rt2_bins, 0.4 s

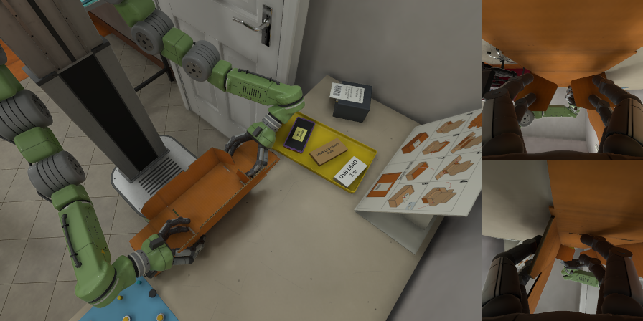R 622 -117 835, 11 85 -52, -99 4 -14, 55, tips 18 -36 147, 18 35 146, -18 36 147, -18 -36 146. L 567 143 844, -10 -82 -56, 99 -12 0, 91, tips 18 54 147, 18 -54 147, -18 -54 147, -18 54 147. Base. Camera 872 -139 1578, -36 34 -87, 74 68 -4

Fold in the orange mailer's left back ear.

0 128 128 128 128 128 128 118 128 128 128 128 128 128 128 128 128 128 128 128 128 99 126 128 126 138 70 128 128 128 128 128 128 128 128 128 128 127 128 128 128 128
